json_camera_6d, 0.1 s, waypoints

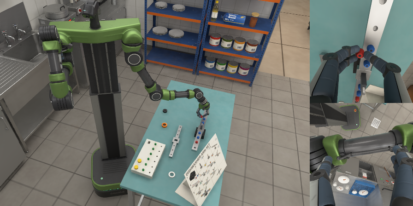R -526 -217 1384, -3 73 68, 17 67 -72, 126, tips 0 -75 146, 12 74 147, -12 74 147. L 398 107 2089, -3 74 68, 96 22 -19, 9, tips 0 13 144, 12 -12 146, -12 -14 146. Base. Camera 2451, 3 -74 -68
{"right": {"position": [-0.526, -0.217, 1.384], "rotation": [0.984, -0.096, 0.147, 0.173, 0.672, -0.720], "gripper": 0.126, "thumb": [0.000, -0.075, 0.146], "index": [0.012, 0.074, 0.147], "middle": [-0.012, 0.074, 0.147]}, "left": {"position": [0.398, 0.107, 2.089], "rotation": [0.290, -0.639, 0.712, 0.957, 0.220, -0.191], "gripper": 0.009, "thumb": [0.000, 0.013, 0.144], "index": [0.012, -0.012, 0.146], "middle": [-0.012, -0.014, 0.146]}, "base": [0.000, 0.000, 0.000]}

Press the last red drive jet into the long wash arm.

{"right": {"position": [-0.526, -0.217, 1.384], "rotation": [0.984, -0.096, 0.147, 0.173, 0.671, -0.721], "gripper": 0.126, "thumb": [0.000, -0.075, 0.146], "index": [0.012, 0.074, 0.147], "middle": [-0.012, 0.074, 0.147]}, "left": {"position": [0.443, 0.081, 2.121], "rotation": [0.177, -0.666, 0.725, 0.984, 0.140, -0.112], "gripper": 0.000, "thumb": [0.000, -0.005, 0.137], "index": [0.012, 0.003, 0.140], "middle": [-0.012, 0.001, 0.140]}, "base": [0.000, 0.000, -0.001]}
